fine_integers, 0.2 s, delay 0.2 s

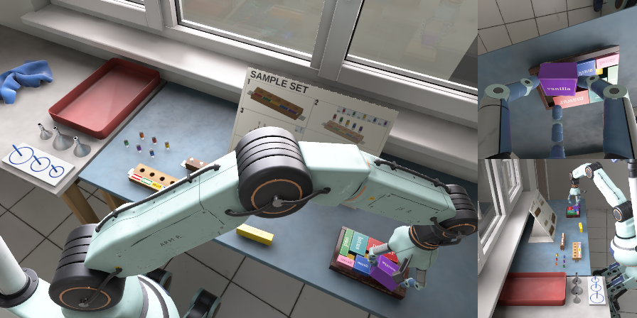R 285 -546 80, -1 0 -100, 72 69 0, 64, tips 0 -41 146, 36 21 146, -32 18 146. Base. Camera -130 -317 830, 57 24 -78, 41 -91 2
28475,-54598,7996,-12250,-28860,29,6354,0,-4066,14637,3571,2142,14640,-3231,1804,14630,0,0,0

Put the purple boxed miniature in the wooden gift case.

28472,-54601,8347,-12243,-28848,18,4806,0,-3386,14545,2744,1596,14558,-2645,1497,14552,-2,3,0
